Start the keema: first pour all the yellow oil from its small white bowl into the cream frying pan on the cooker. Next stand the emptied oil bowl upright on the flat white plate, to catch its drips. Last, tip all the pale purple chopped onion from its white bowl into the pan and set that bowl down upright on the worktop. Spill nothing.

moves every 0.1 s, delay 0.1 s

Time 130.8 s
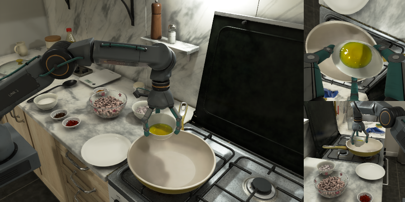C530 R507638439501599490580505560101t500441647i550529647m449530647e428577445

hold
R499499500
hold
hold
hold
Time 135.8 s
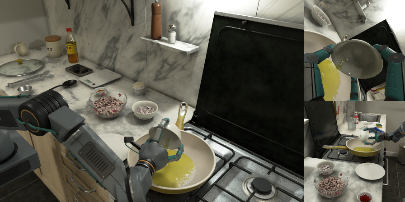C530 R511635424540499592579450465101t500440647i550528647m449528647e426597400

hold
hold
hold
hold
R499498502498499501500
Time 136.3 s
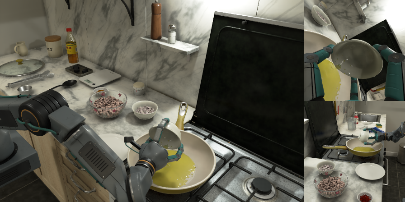C530 R511635424540499592579450465101t500440647i550528647m449528647e427597400

R500498504494498502500
R501498506489496504500
R502498508485495506500
R502498510481494507500
R502498511479493508500
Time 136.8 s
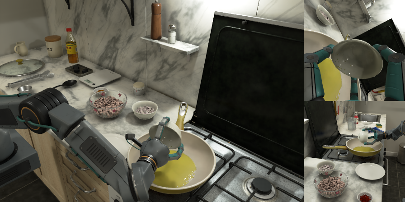C530 R512635426536511593583450474101t500440647i550528647m449528647e427595402

R502498512477493508500
R502499513476493507500
R501499512475493507500i488489499m512492500
R500499513475492506500
R500499512475492506500
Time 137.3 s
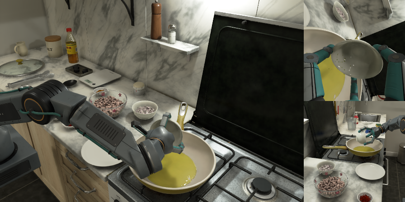C530 R512636430524542588589454497101t500440647i550528647m449528647e428591408

R500498512475493506500
R499496510475495505500
R497493508475496505500
R494491505474498505500
R491489504474500505500
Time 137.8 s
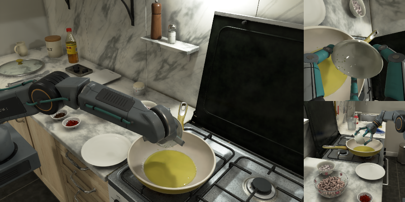C530 R512637433514567573591463516101t500440647i550528647m449528647e429588415

R487489505474502505500
R482489506474503505500
R477490508474503505500
R472491508474503505500
R467492510474504506500
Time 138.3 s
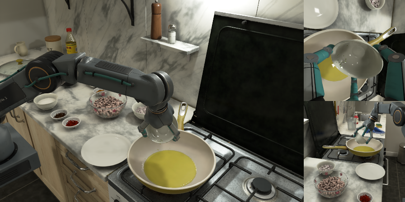C530 R507634434510588546594477525101t500440647i550528647m449528647e425575425

R463493512474505506500
R458495514475505507500
R453497515475506507500
R448501517475506507500
R442505518475507508500
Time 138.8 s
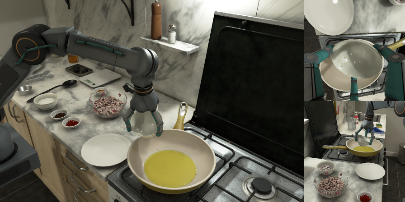C530 R493633438504599513597493525101t500440647i550528647m449528647e413559438

R438511520477507508500
R435517521478508508500
R436526521482507507500
R440535520485506506500m511491500
R450543516490504504500
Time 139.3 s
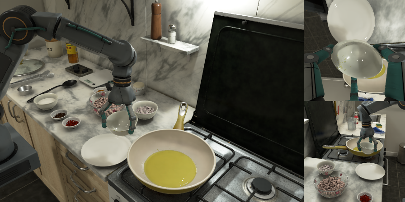C530 R470638444494598483599509515101t500440647i550528647m449528647e400549449

R461547512
R475544508
R485537505500501501500
R493524502
R497513501
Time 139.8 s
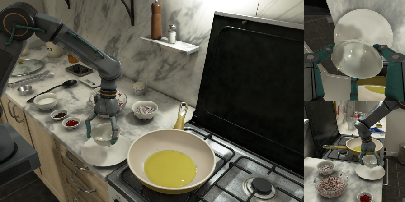C530 R455656449490596474599513510101t500440647i550528647m449528647e399549454

hold
hold
hold
hold
hold
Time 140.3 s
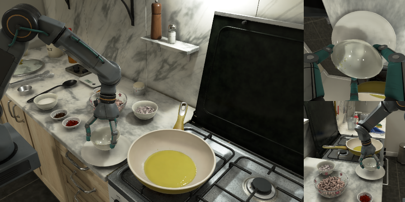C530 R454658449489596475599514510101t500440647i550528647m449528647e400549454

Rt501512500m510490500
R500499499
R500499498
hold
R500499499
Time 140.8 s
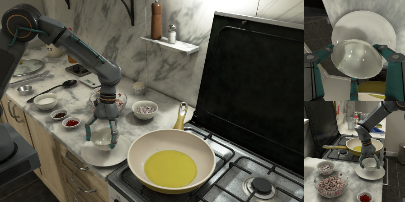C530 R454658449489596475599514510101t500440647i550528647m449528647e400549454

hold
hold
R500506500501500501500
R500513500502500502500
R500518500503500503500
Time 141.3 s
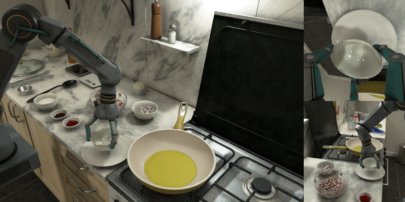C530 R455658449489596475599514510101t500440647i550528647m449528647e400550454

R500517500502500502500
hold
R499505500
hold
hold
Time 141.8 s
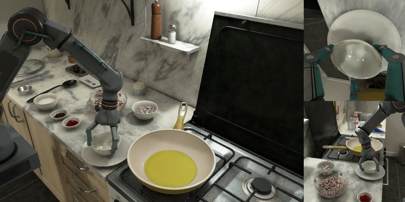C530 R454664449487596477598516510101t500440647i550527647m449527647e404552454

hold
Rt500506500i494494500m505496500
Rt500501500i500500501m500501500
Rt500498500i502501500m498501500
R500500500t500496500i504502500m496502500
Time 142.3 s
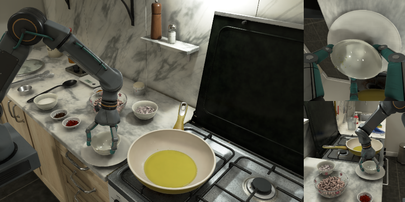C530 R454664449487596477598516510102t500439646i550528647m448527646e404552454

Rt500490500i510506499m491505500
Rt500489500i511507500m490507500
Rt500494500i508506500m494506500
Ri503503500m498503500
Rt500501500
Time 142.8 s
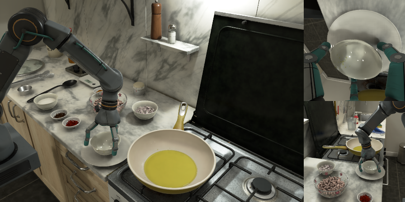C530 R454664449487596477598516510127t500427646i562535647m438534647e404552454

hold
hold
hold
hold
hold
